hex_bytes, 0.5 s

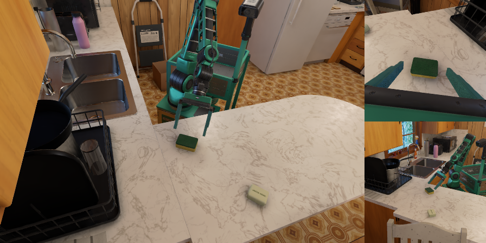R 68 680 655, -21 69 -69, -96 0 30, 128. Camera 752, 3 69 72, 100 -5 0

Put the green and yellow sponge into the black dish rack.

78180AA238097FA80D180
